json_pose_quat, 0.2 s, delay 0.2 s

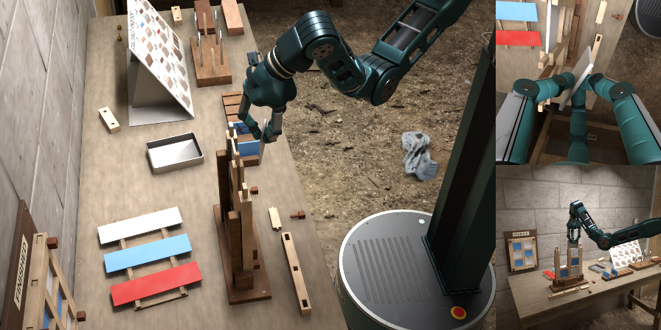R 557 288 1157, 7 2 -100, -97 25 -6, 3, tips 0 -14 153, 7 4 153, -7 4 152. Base. Camera 662 1165 1926, -6 -72 -70, -100 9 -2
{"arm": {"position": [0.557, 0.288, 1.157], "rotation": [0.032, -0.611, 0.791, -0.015], "gripper": 0.003, "thumb": [0.000, -0.014, 0.153], "index": [0.007, 0.004, 0.153], "middle": [-0.007, 0.004, 0.152]}, "base": [0.000, 0.000, 0.000]}

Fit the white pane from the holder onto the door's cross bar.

{"arm": {"position": [0.599, 0.337, 1.175], "rotation": [0.035, -0.724, 0.689, -0.029], "gripper": 0.000, "thumb": [0.000, -0.008, 0.150], "index": [0.000, 0.000, 0.149], "middle": [-0.001, 0.001, 0.149]}}
